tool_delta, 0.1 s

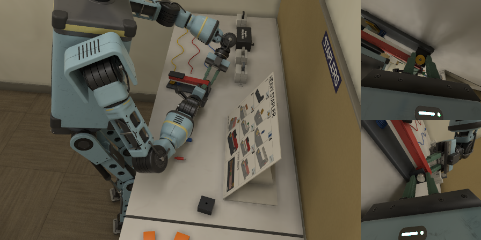R 102 1040 1199, 35 26 90, 32 -94 14, 26. L 129 1041 1264, -45 64 -63, 89 29 -34, 26. Base. Camera 1087, 0 72 70, 100 0 0

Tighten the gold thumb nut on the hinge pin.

R500500500500500524474 L501499501488500514474 B500500500
